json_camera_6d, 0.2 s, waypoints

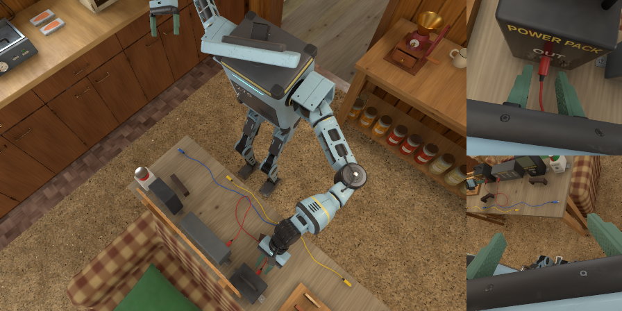R -281 -507 1242, -1 97 24, -87 -13 48, 110. L 112 426 1154, -37 77 52, -74 -58 34, 32. Base. Camera 1308, -5 -46 -89
{"right": {"position": [-0.281, -0.507, 1.242], "rotation": [-0.501, 0.208, -0.840, -0.866, -0.126, 0.485], "gripper": 0.110}, "left": {"position": [0.112, 0.426, 1.154], "rotation": [-0.564, 0.256, -0.785, -0.739, -0.582, 0.340], "gripper": 0.032}, "base": [0.000, 0.000, 0.000]}

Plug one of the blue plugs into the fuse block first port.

{"right": {"position": [-0.281, -0.507, 1.243], "rotation": [-0.501, 0.208, -0.840, -0.866, -0.126, 0.485], "gripper": 0.110}, "left": {"position": [0.125, 0.410, 1.152], "rotation": [-0.498, 0.304, -0.812, -0.807, -0.505, 0.305], "gripper": 0.036}, "base": [0.000, 0.000, 0.000]}
